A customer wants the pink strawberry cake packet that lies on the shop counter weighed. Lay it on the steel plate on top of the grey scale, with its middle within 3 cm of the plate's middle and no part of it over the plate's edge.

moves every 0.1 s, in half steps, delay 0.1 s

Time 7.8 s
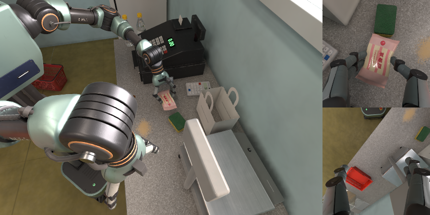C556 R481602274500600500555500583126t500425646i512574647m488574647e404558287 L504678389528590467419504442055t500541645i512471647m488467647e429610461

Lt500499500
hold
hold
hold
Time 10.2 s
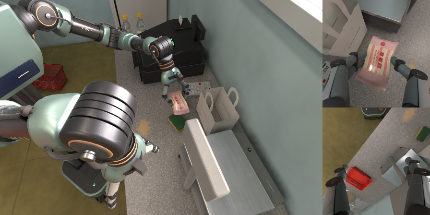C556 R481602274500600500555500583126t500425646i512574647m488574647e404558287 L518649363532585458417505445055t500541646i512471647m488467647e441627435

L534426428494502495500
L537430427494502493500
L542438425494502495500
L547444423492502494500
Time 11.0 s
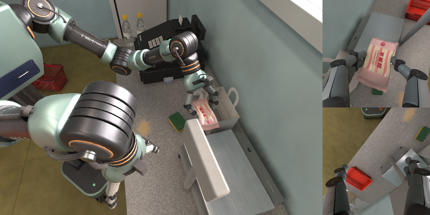C556 R482602274500600500555500583126t500425646i512574647m488574647e404558287 L539626330536578449415505448055t500541646i512471647m488467647e456620391

L549468415494502495500
L545468413493500492500
L537470418493500492500
L530474423494500495500
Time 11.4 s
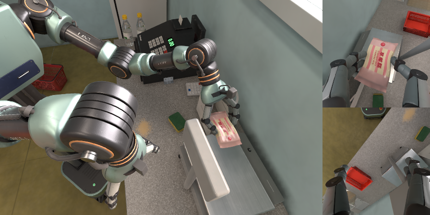C556 R482602274500600500555500583126t500425646i512574647m488574647e404558287 L549621314537575445414505449055t500541646i512471647m488467647e460611379

L520478430495498496500
L511480439496498494500
L506484450496500494500
L501486461495500496500
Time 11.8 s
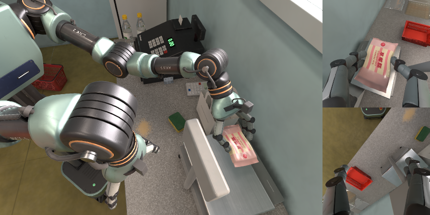C556 R482602274500600500555500583126t500425646i512574647m488574647e404558288 L554616298540571443414507449055t500541646i512471647m488467647e461596367

L497490479
hold
hold
L496498503
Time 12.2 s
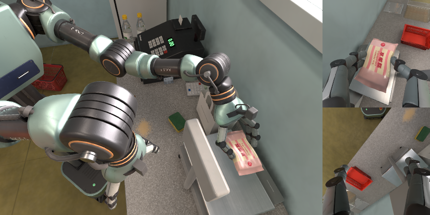C556 R482602274500600500555500583126t500425646i512574647m488574647e404558288 L554615295541570442415507449055t500541646i512471647m488467647e461594365

hold
hold
hold
hold
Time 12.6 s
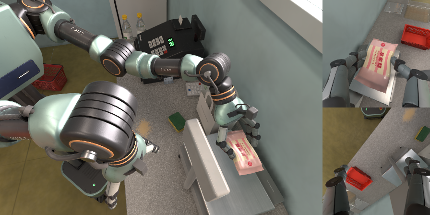C556 R482602274500600500555500583126t500425646i512574647m488574647e404558288 L555616295541570442415507448055t500541646i512471647m488467647e461594365

L493496501
L492496503
hold
hold
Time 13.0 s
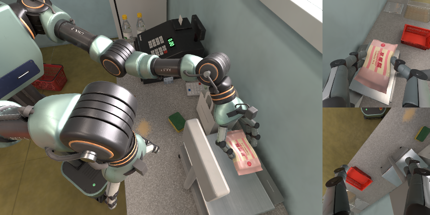C556 R482602274500600500555500583126t500425646i512574647m488574647e404558287 L554616295541570442415507448055t500541646i512471647m488467647e461594365

hold
hold
R488502501 L496500500
R488510501e501516498 L496508500e502502496
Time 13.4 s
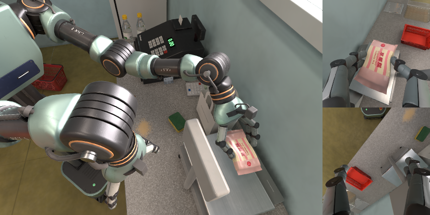C556 R481602274500600500555500583126t500425646i512574647m488574647e404558287 L554616295541570442415507448055t500541646i512471647m488467647e461594365

R490524502e501530498 L493520501e502516496
R490536502e501538498 L493534501e501526498
R491546500e501542498 L496544500e501532498
R489552499e501548498 L496550500e501538498
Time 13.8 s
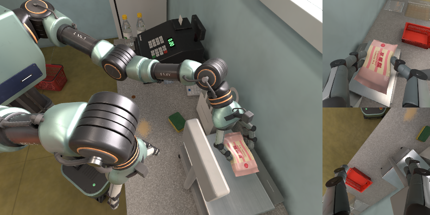C556 R482608274500600500555500583126t500425646i512574647m488574647e404563288 L554622295541570442415507448055t500541646i512471647m488467647e461599365

R489546499e501550498 L496544500e502538496
R488542501e501548498 L493538501e502536496
R488544501e501548498 L493540501e502536496
R488544501e501548498 L493540501e502536496
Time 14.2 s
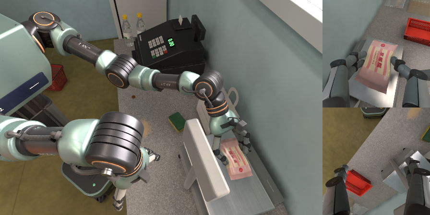C556 R482620274499600500555500583126t500425646i512574647m488574647e404575287 L554633295541570442415507448055t500541646i512471647m488467647e461611365

R490546502e501548498 L495544502e502536496
R490542502e501546498 L496540500e502534496
R488542501e501546498 L496542500e502534496
R488546501e501550498 L495544502e501538498
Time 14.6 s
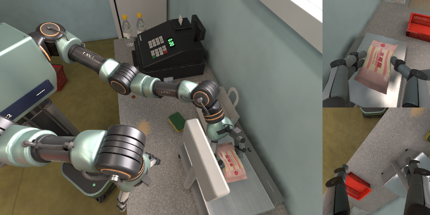C556 R481630274499600500555500583126t500425646i512574647m488574647e404585288 L554643295541570442415507448055t500541646i512471647m488467647e461621365

R489546499e501548498 L495542502e501538498
R491544500e501548498 L495540502e501536498
R491540500e501544498 L494538499e502532496
R490532502e499540497 L494530499e502528496
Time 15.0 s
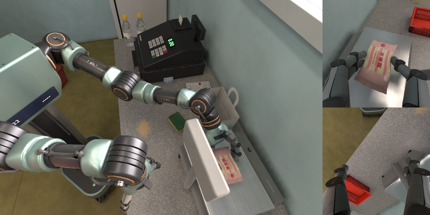C556 R482639274499600500555500583126t500425646i512574647m488574647e404595287 L554653295541570442415507448055t500541646i512471647m488467647e461631365

R488520501e498530499 L496518500e502518496
L495504502
hold
hold
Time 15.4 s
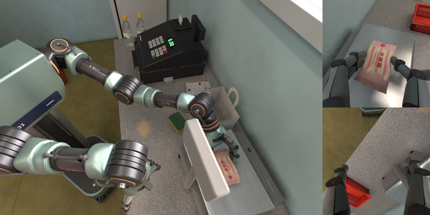C556 R481642274500600500555500583126t500425646i512574647m488574647e404598287 L554655295541570442415507448055t500541646i512471647m488467647e461634365

hold
hold
hold
hold
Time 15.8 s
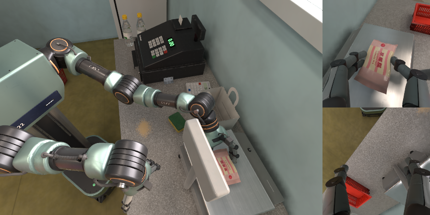C556 R481642274500600500555500583126t500425646i512574647m488574647e404598287 L554656295541570442415507448055t500541646i512471647m488467647e461634365

hold
hold
L496516500
L497534501
L497540501502498501500
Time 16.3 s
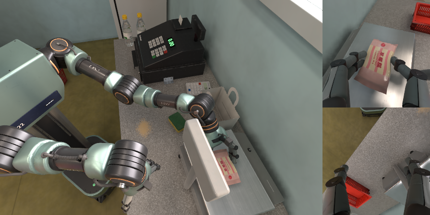C556 R481642274500600500555500583126t500425646i512574647m488574647e404598287 L554659295541570442415507448055t500541646i512471647m488467647e461636365

R493500501 L497536501
L496530500
L496520500
L496508500
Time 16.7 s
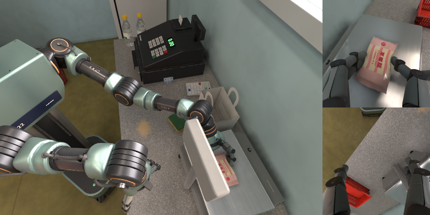C556 R481642274500600500555500583126t500425646i512574647m488574647e404598287 L555665295541571443415507448055t500541646i512471647m488467647e460637365

hold
hold
hold
hold
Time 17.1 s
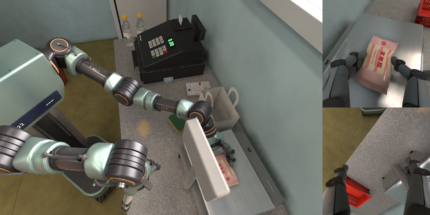C556 R481642274500600500555500583126t500425646i512574647m488574647e404598287 L555666295541571442415507448055t500541646i512471647m488467647e460637365

hold
Lm500502500
Lt500504501i500492501m500494501
Lt500513501i500479501m500482501
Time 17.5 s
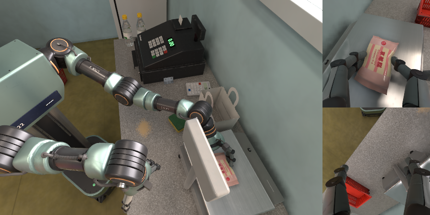C556 R481642274500600500555500583126t500425646i512574647m488574647e404598287 L555666295541571443415507448057t500542646i512470647m488466647e460637365

Lt500518500i500472500m500476500
Lt500516499i500477499m500478499
Lt500509499m500482498
Lm500492499
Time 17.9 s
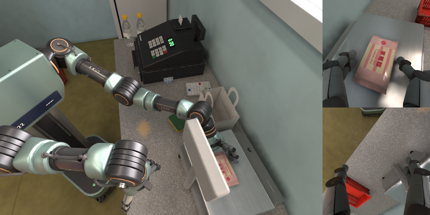C556 R481642274500600500555500583126t500425646i512574647m488574647e404598287 L555667295541571443415507448100t500560646i512443647m488441647e460637365

Lm500499499
hold
Lm500502500
L495492502
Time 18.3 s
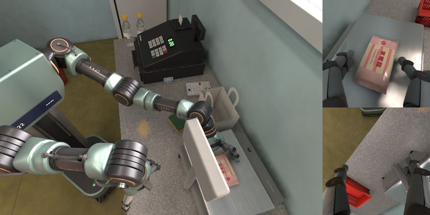C556 R481642274500600500555500583126t500425646i512574647m488574647e404598287 L555667295541571443415507448102t500560646i512442647m488440646e460637365

L495478502
L495460502
L496440505
L498430513t500499500
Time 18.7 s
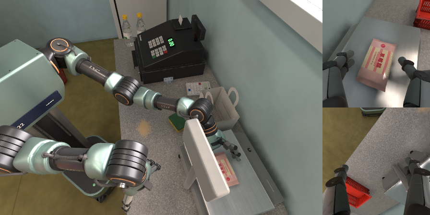C556 R481642274500600500555500583126t500425646i512574647m488574647e404598287 L555659296541571443415507448102t500561646i512442647m488440646e461635365

L503426530
L508424548
L512434559
L511446561
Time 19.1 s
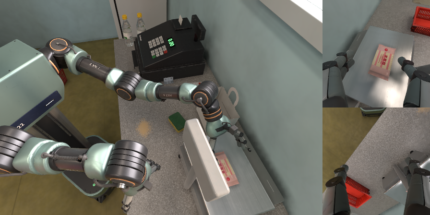C556 R481642274500600500555500583126t500425646i512574647m488574647e404598287 L557645304541571443415507448102t500560646i512442647m488440646e464630369

L512462559
L508472548
L503484526
hold
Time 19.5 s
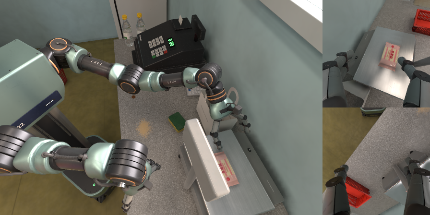C556 R481642274500600500555500583126t500425646i512574647m488574647e404598287 L560639314541571442415507448102t500560646i512442647m488440646e467628374

hold
hold
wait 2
L496500500
hold
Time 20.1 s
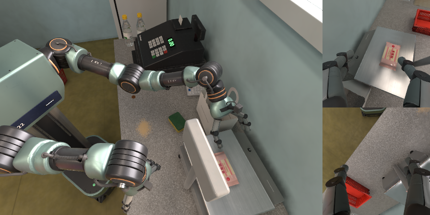C556 R481642274500600500555500583126t500425646i512574647m488574647e404598287 L560639314541571443415507448102t500560646i512442647m488440646e466628374

hold
hold
hold
hold
